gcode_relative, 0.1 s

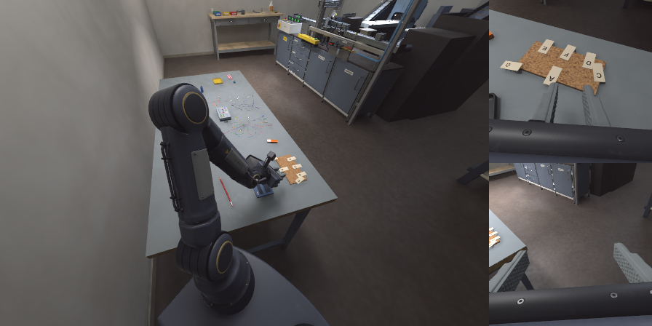R 323 -332 295, 91 25 -34, 27 -96 2, 110. L 492 229 78, 82 -18 -54, -24 -97 -5, 31. Camera 32 51 659, 52 43 -74, 64 -77 0

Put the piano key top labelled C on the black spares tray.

T2 G91 G1 X3.4 Y-7.0 Z-1.4 A-0.3 B0.3 C0.4 S31.0
